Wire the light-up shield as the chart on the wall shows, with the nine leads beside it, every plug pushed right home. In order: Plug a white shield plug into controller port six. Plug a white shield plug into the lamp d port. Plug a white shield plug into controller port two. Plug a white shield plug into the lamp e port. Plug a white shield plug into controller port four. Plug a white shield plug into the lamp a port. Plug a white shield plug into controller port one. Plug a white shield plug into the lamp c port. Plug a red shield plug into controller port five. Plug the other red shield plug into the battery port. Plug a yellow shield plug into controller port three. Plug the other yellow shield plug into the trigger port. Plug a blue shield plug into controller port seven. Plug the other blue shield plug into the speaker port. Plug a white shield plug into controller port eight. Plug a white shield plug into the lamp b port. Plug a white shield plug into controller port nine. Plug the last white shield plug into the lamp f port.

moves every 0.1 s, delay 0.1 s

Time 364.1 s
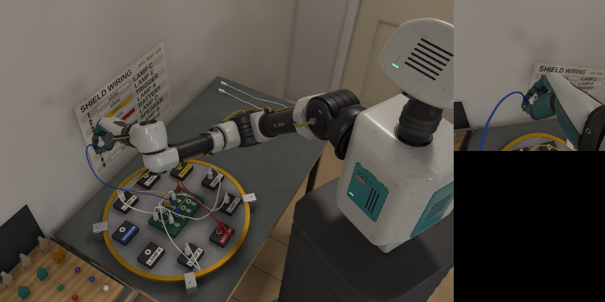C546 R408713456442581499451466580001t518535624i518556625m507545562r490543556l478542551e517711477

hold
hold
hold
hold
hold
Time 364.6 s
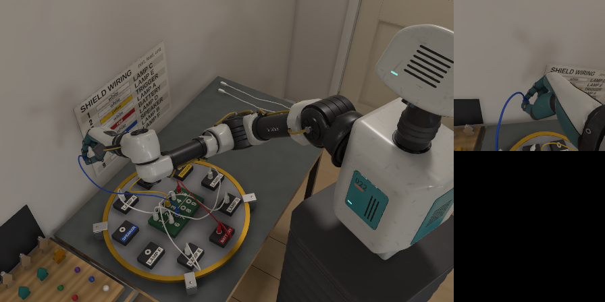C546 R405713450441581497449466579001t518535624i518556625m507545562r490543556l478542551e511709471

hold
hold
hold
hold
hold
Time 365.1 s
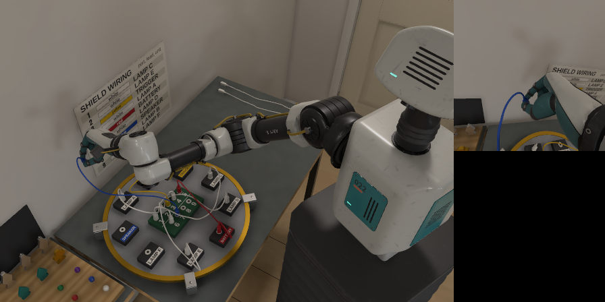C546 R404713448442581497449466579001t518535624i518556625m507545562r490543556l478542551e511710469

hold
hold
R501497498499501500500
R501495498498503500500
R502491498496506500500t502524490
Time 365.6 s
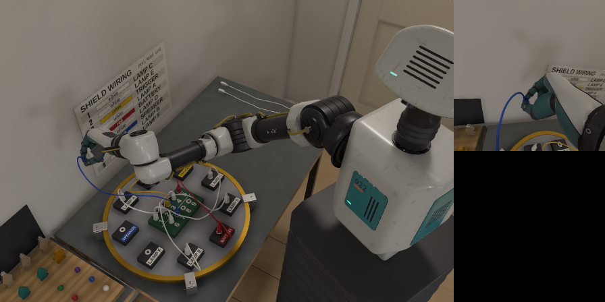C546 R405712449442581497450466580001t518535624i518556625m507545562r490543556l478542551e511710469

R503487497494508499500
R504483496491512499500
R505481494489514499500
R506482492489516499500
R507484490489517499500
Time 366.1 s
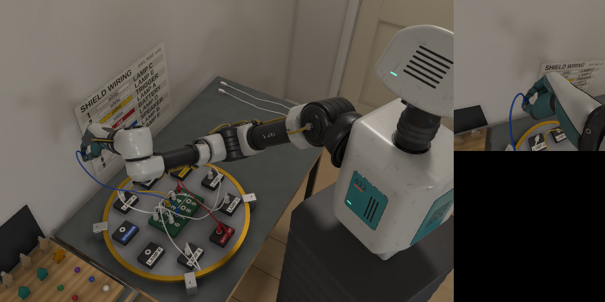C546 R406706447442581496464478590001t517535624i518556625m507545562r490543556l478542551e506712462

R507489487490518500500
R508495483490519501500
R509503479492519502500
R512509475494519503500
R515516473496519505500
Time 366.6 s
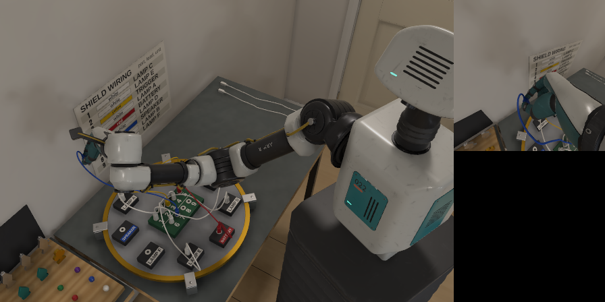C546 R409704440440580501492493599001t517535624i518556625m507545562r490543556l478542551e499715442

R518522473497519507500
R520528475498519509500
R522533479499518509500
R522538485499517510500
R522542491499515510500
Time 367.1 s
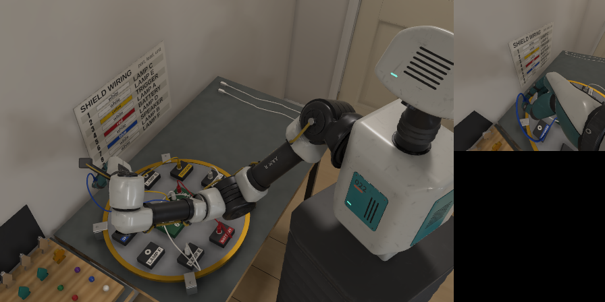C546 R417717430434573517522498597001t517535624i518556625m507545562r490543556l478542551e505723423

R518545496499511508500
R514547499499508506500
R509550500
R505550500500502502500
R503548500
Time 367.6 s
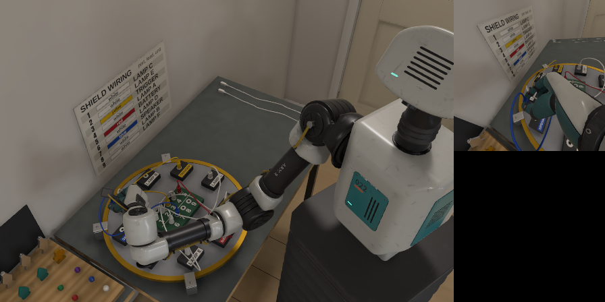C546 R423739429430566526537502593001t517535624i518556625m507545562r490543556l478542551e517730420

R502543499
R502533500t501524491i503476489
R502525500
R502516500
R501508499
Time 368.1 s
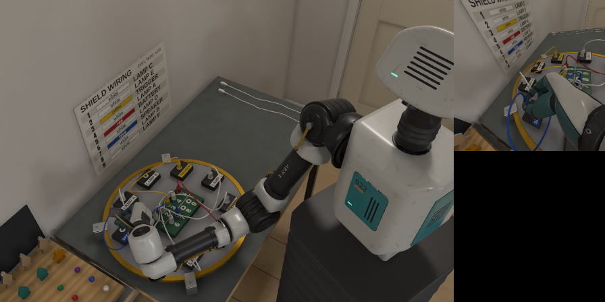C546 R424756429429565527537502593000t516535624i516556625m507545562r490543556l478542551e521733420

R501502499
Rt502525490i505475488
hold
hold
hold
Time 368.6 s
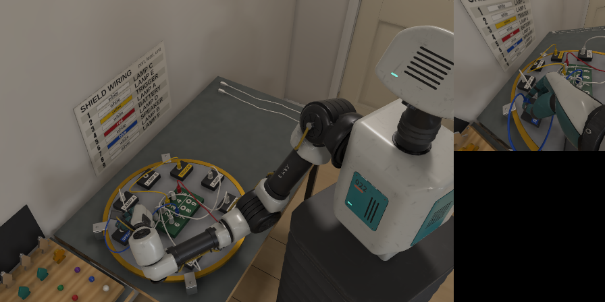C546 R424758429429566527537502593000t515535624i516556625m507545562r490543556l478542551e522733420

hold
hold
R501500500
R501502499501500499500
R501505499502500499500
R501506498503500498500
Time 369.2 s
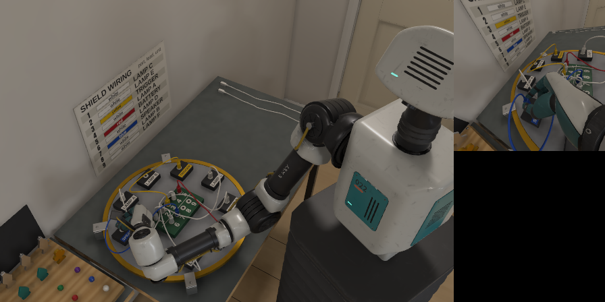C546 R424759429430566527537502593000t515535624i516556625m507545562r490543556l478542551e522733420

R501507499
R501507499
R501506499
R501505499
hold
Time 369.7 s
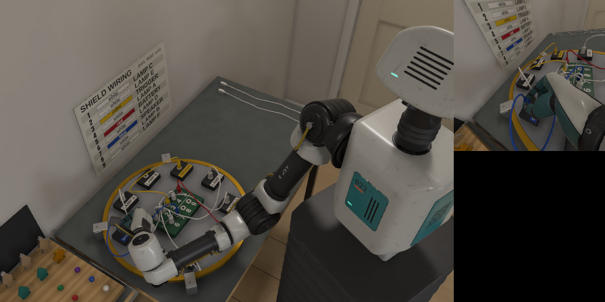C546 R423762428431566529537498593000t515535624i516556625m507545562r490543556l478542551e521733418

R501504499
R501504499
hold
hold
hold
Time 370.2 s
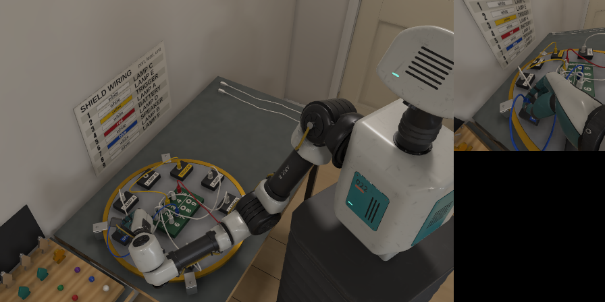C546 R423763428430566529537498593000t515535624i516556625m507545562r490543556l478542551e521732418

R502504499
R501506498
R501507498
R500508498
R499509499
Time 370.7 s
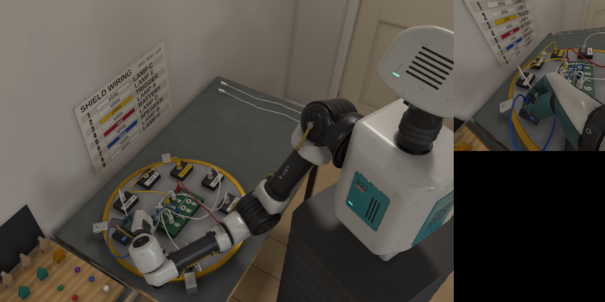C546 R423763428430565529537498593000t515535624i516556625m507545562r490543556l478542551e521732418

R499510500
hold
R502509501
R503509500
R504510499
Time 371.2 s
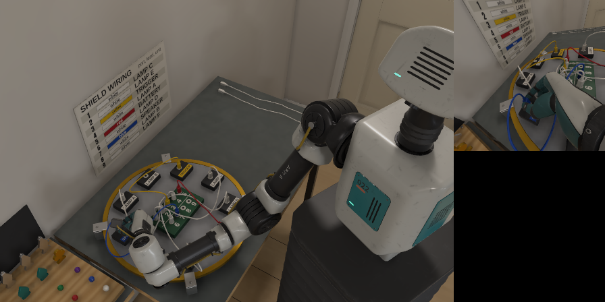C546 R423764428430565529537499593000t517535624i516556625m507545562r490543556l478542551e521732418

R503509497
R502506496
R501506496
R499507496
R498507496
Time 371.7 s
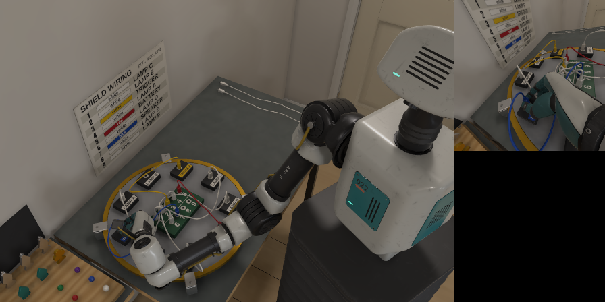C546 R424765428430565529537498593000t518536624i516556625m507545562r490543556l478542551e521733418

R498507497
R498507499
R498508500
R499508499
R500508499
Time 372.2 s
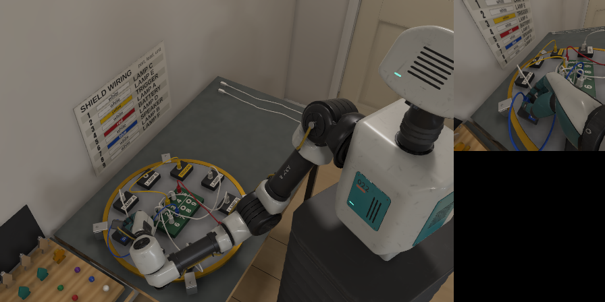C546 R424765428430565529537498593000t518537624i516557626m507545562r490543556l478542551e521732417

hold
hold
R500503499t500523490
R501500499t499516494i503481492m500500502r500499502l500499501
R501499500t498503499i501496498m500499507r500499504l501498505
Rt497494501i499507500r500496507l501498508
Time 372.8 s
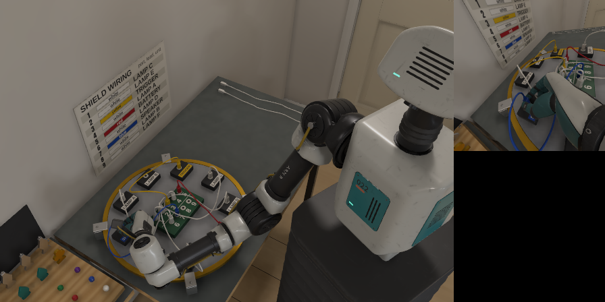C546 R424764428430566529537499593000t517536624i516557626m507545563r490543557l478541551e521733418

Rt497492501i499508500m500499509r500498508
R501499499t498492500i499508500
Rt499496500m500499504l500500502
Rt500499500i500501500m499500502
R502496499t500501500r500500501
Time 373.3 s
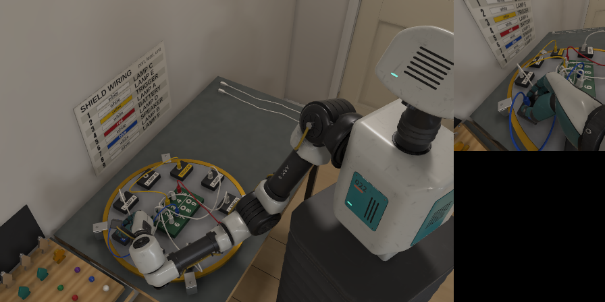C546 R424765428431566528537498593012t514528624i515566625m507543574r490540565l479539559e521733418

R504495499
R507493498
R509490497
R511483495
R511477495
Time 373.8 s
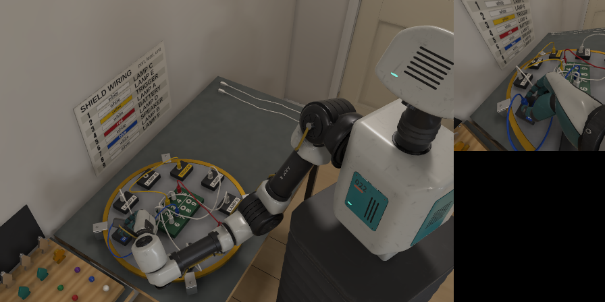C546 R426762427431566528537499593011t515529624i515565625m506544574r490540566l479539560e523733418

R511470495
R510464496
R507458497
R505453498
R503449499
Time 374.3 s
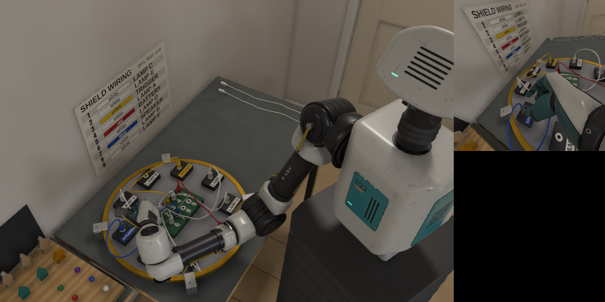C546 R430747426431566528537499593011t515529624i515565625m506544574r490540566l479539560e525734418

R502448499t501499500i500501500
R502451500501500501500
R503457501t500499500
R505466502502500501500t500499500
R506476502i500501500
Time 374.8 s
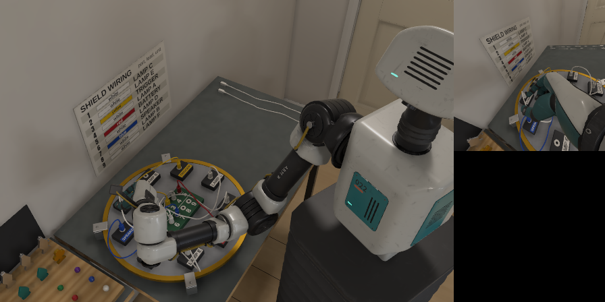C546 R431726426430566528536498593012t515528624i515566625m506544575r490540566l479539560e519732417

R505487501t500499500
R504495501501499500500
R503498501
hold
hold
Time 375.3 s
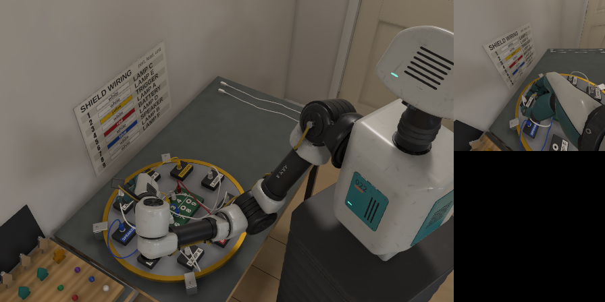C546 R432722427430565529535497593013t515527624i516566625m506544575r490540566l479539560e519731417

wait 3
R502499499
hold
R502499499
hold
hold
B499499498
B496496490
B491491479
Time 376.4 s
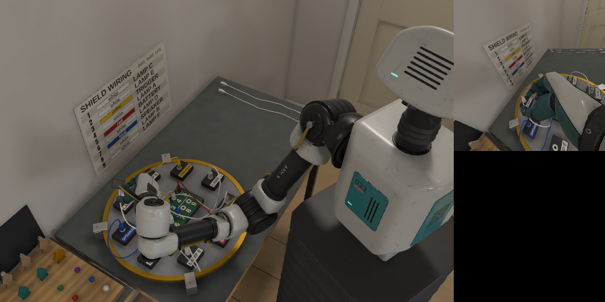C546 R433722427430565529536497593014t515527624i516566625m506544575r490540566l479539560e519731418

B485485467
B480481457
B475477447
B471474439
R502498498500500501500 B468471432
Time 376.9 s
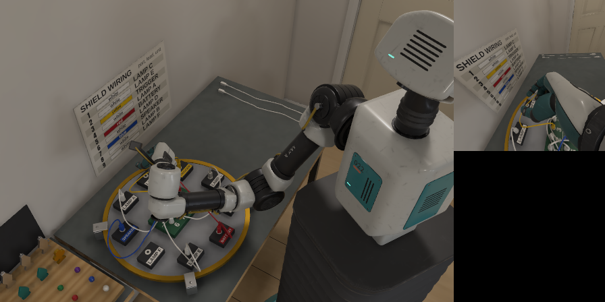C546 R443722461435565539549497587014t515527624i516566625m506544575r490540566l479539560e526732437

B466470427
B464469424
B463467422
B464468423
B465469427
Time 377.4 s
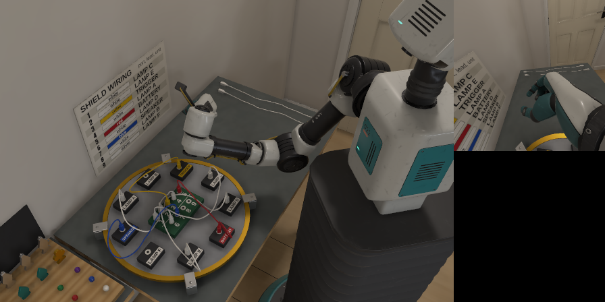C546 R475722518447565555570497571014t515527624i516566625m506544575r490540566l479539560e548732472

B467471431
B471473437
B475477445
B478480453
B483485464
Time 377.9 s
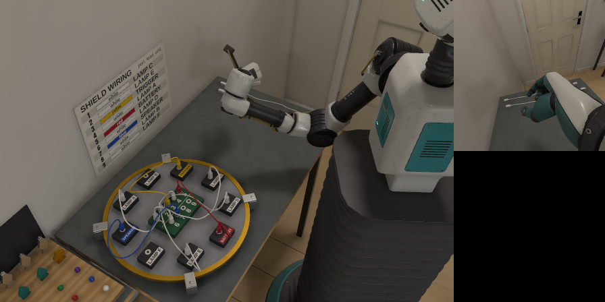C546 R514722558461565565584497554014t515527624i516567625m506544575r490540566l479539560e575732498

B489489475
B494494486
hold
hold
hold
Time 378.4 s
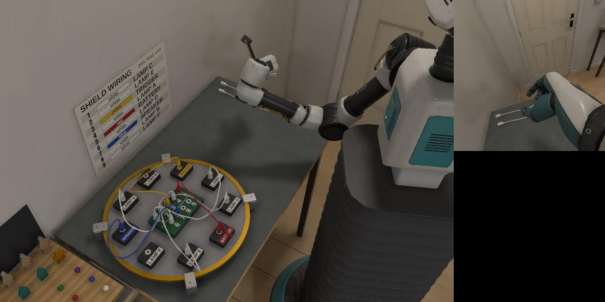C546 R526722568465565568588497548014t515527624i516567625m506544575r490540566l479539560e586732505

hold
hold
hold
hold
hold
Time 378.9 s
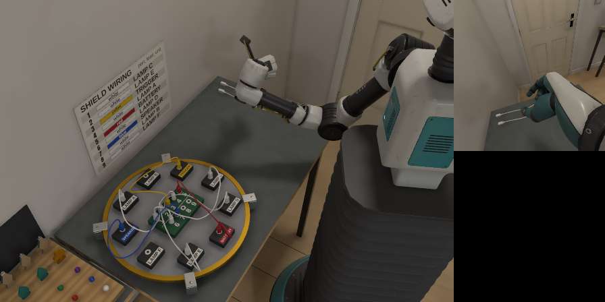C546 R526722568465565568588497548014t515527624i516567625m506544575r490540566l479539560e586732505

hold
R500500500500499500500
R501501501499497499500
R501504503497493497500
R501507503496490496500
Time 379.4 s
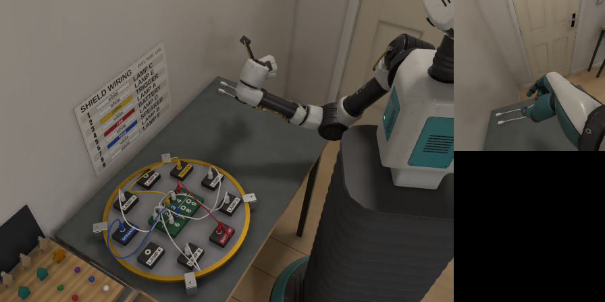C546 R526723568464566566586497550014t515527624i516567625m506544575r490540566l479539560e586732505

R501510504495486495500
R501512505494484494500
R500513505494481493500
R499513504494480493500
R498512502494479493500
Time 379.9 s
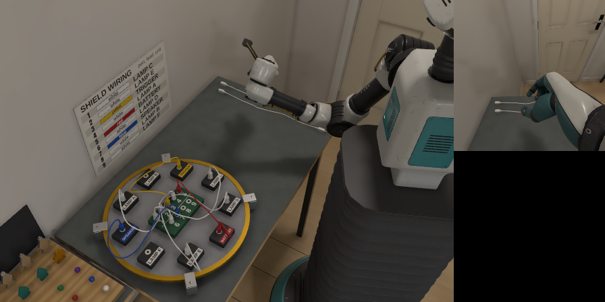C546 R525729570456575550571495570014t515527624i516567625m506544575r490540566l479539560e594733510

R497510501495480494500
R497510499496480493500
R497510498496480493500
R496509498496479493500
R495509498496479494500
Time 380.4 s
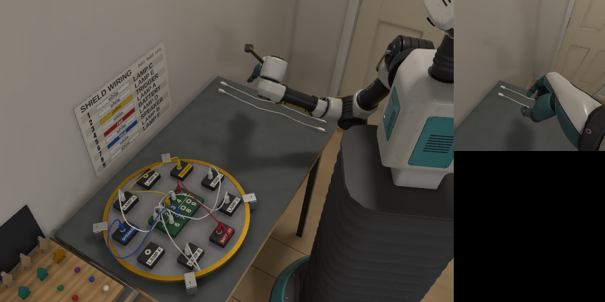C546 R523735570452583529544494590014t515527624i516567625m506544575r490540566l479539560e604733517

R495509497496479494500
R495508497496479494500
R494508497497479493500
R494508496497479493500
R495509496497479493500
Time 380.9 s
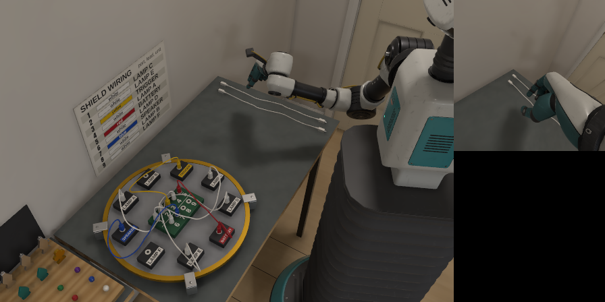C546 R521740569455589508511497599014t515527624i516567625m506544575r490540566l479539560e613730527

R496509495496479494500
R497509496496479494500
R497509496496479493500
R498509496496479493500
R499510496496479493500
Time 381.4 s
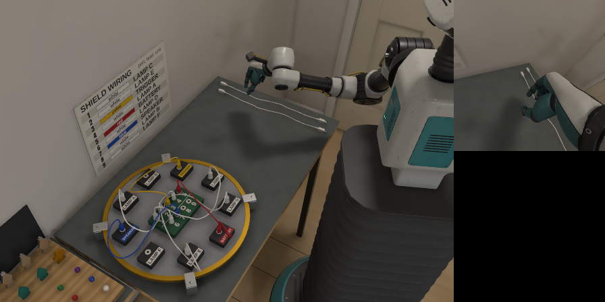C546 R520745566466593488477504597014t515527624i516567625m506544575r490540566l479539560e619724537

R500510497495480493500
R501509497495480493500
R503509497495480494500
R505509497495479494500
R507509498494479494500
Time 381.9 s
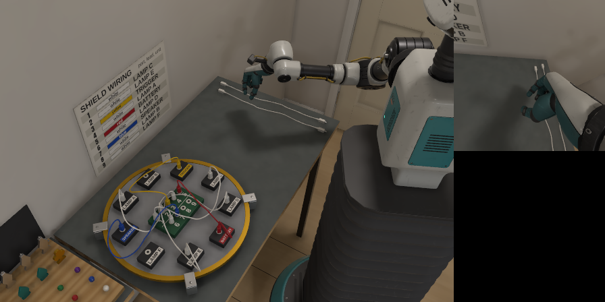C546 R521751565483595473448515584014t515527624i516567625m506544575r490540566l479539560e622715546

R507508498494479494500
R509508498494480495500
R510507498494480496500
R512507498494480496500
R513506498493479497500
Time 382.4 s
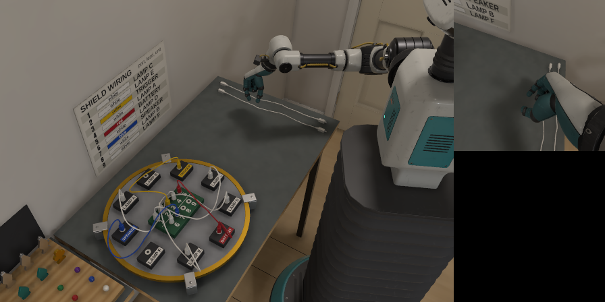C546 R526755563502592461425528561014t515527624i516567625m506544575r490540566l479539560e624706554

R514506497493479498500
R515505497493479499500
R516505496494479499500
R517505496494479500500
R518505495494479501500
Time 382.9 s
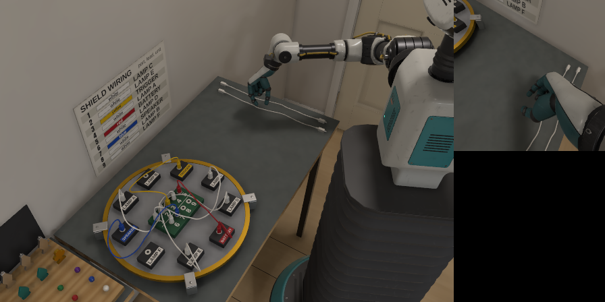C546 R533759562519587455411535529014t515527624i516567625m506544575r490540566l479539560e624699558

R519505495494479501500
R520505495494479502500
R520504495494479502500
R521504494494479503500
R522504493494479503500
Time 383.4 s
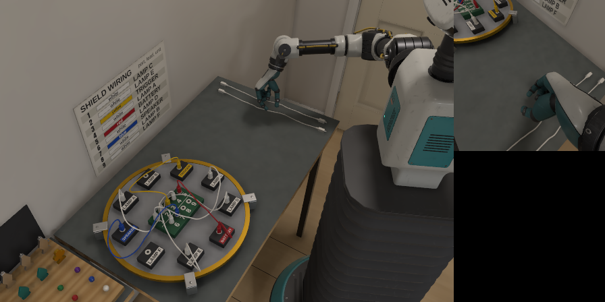C546 R543761560532584456406533494014t515527624i516567625m506544575r490540566l479539560e625695560

R523505494494479504500
R524505494494479504500
R525504495494479504500
R526503495493479504500
R527503496493479504500
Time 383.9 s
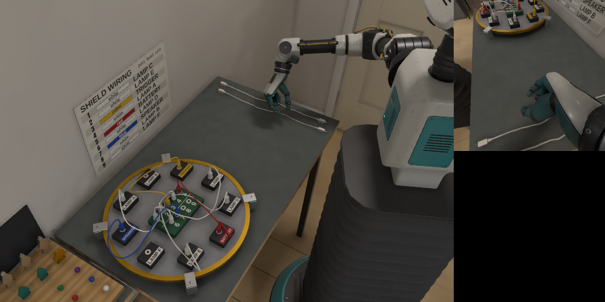C546 R554764558541582460412525460014t515527624i516567625m506544575r490540566l479539560e625695560

R528503497493479504500
R529503497493479504500
R529502497492480503500
R530501498491480503500
R528500498491482503500
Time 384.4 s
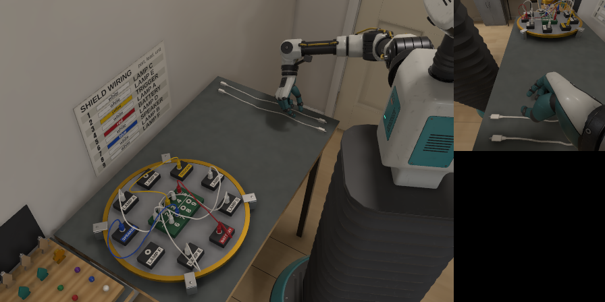C546 R567766557548580465429513431014t515527624i516567625m506544575r490540566l479539560e626696560

R525499499492484504500
R521498499493487503500
R515498499495490502500
R509498499497494501500
R504498499498497500500
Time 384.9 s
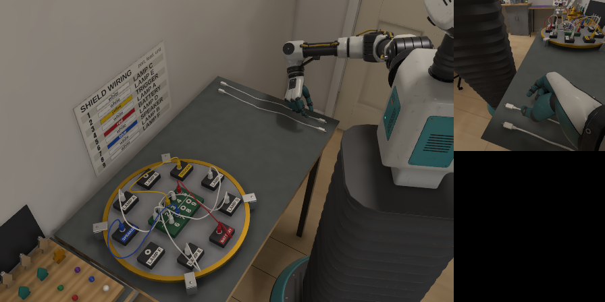C546 R578766557552579467446501416014t515527624i516567625m506544575r490540566l479539560e626697559

R501498499
hold
hold
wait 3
R502501498
R505504497
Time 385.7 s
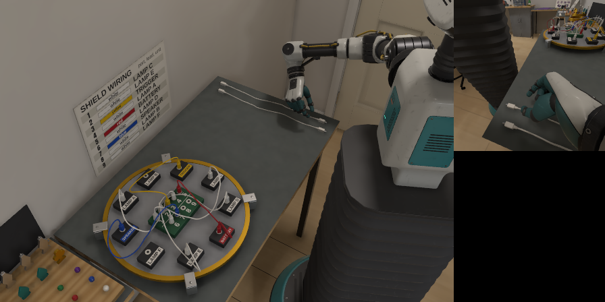C546 R578766557552579467447500415014t515527624i516567625m506544575r490540566l479539560e626697559

R510510494
R514514492
R517518490
R518520489501499500500
R516519490
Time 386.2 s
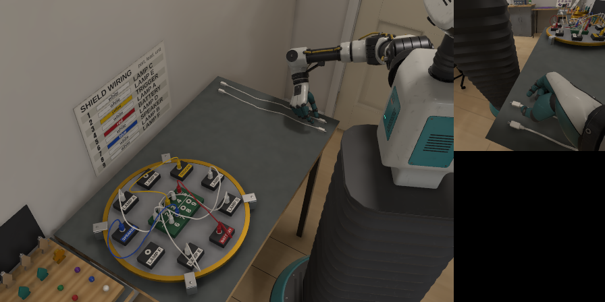C546 R584773555552579467447500415014t515527624i516567625m506544575r490540566l479539560e629698558

R513517492
R509514494
R506511496
R503507497
R501504498
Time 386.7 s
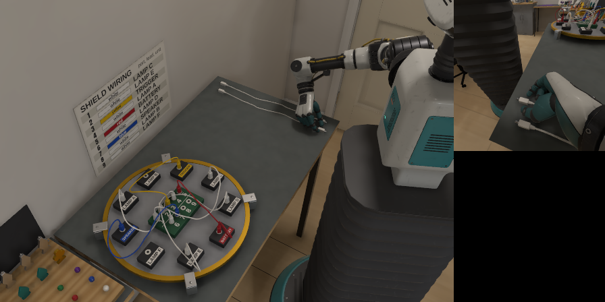C546 R589780552553579468447500415014t515527624i516567625m506544575r490540566l479539560e632702555

hold
hold
Rt499505500i500496500
Ri499496500
hold
Rt499505500i500494500
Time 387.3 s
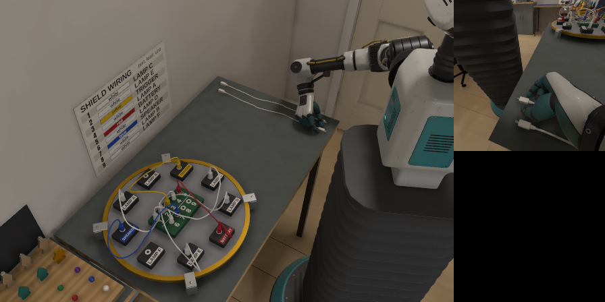C546 R589781552553579468448500415011t516529625i516565626m506544575r490540566l479539560e632703555

Rt499505500i500494500
Rt499505500i500493500
Rt499505499i500492499
Rt499505500i501491499
Rt500503500
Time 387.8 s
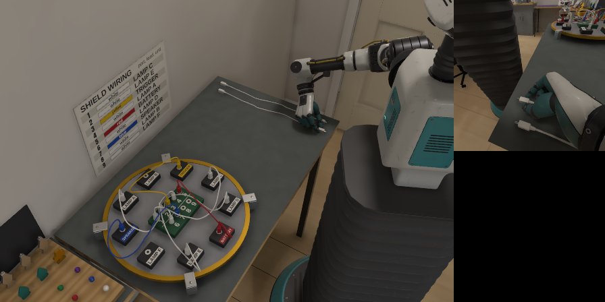C546 R589781551552579468448500415002t516535625i516561627m506544575r490540566l479539560e632703555

Rt500509497i502487496m500500499r500500499l500500499
Rt501518493i503479491m501500497r500500497l500500497
Rt502525488i505472486l501500497
Ri505474487m500500497r500500497
Rt502526489i505473488m500500497r500500497l501501498
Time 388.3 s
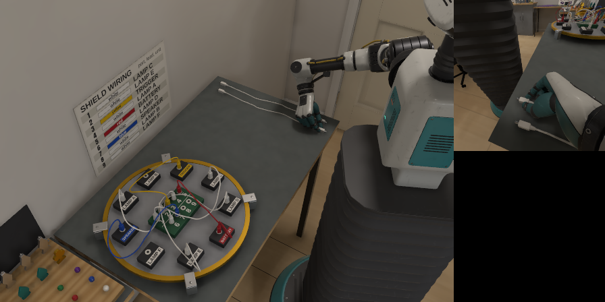C546 R589781552552579468448500415000t516537624i516558626m507544572r490540564l479539557e632703555

Rm500500497l501500498
Rm500500497r500500497l500500498
Rm500500497r500500497l500500498
hold
R501499499t502525489m500500497r500501497l500501498
